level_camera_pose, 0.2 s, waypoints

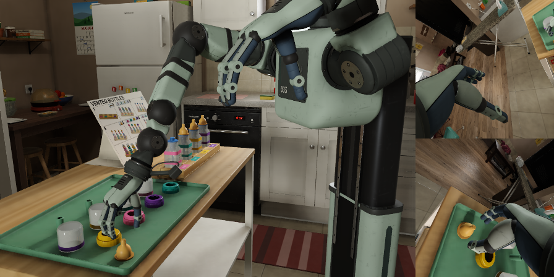R -190 373 743, 0 100 1, -71 1 -70, 50, tips 12 8 105, 20 71 106, 6 70 105, -8 34 56. L 68 48 445, 0 100 0, 96 0 27, 81, tips 13 10 103, 18 -89 104, 3 -90 105, -11 -90 102. Base. Camera 442, 0 23 97, 100 1 0
R453593436500600501429501430050t500500500i500500500m500500500r500500500 L517512361500600500596500527081t500500500i500500500m500500500r500500500 B500500500

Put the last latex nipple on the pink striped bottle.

R453594434500600500430500429050
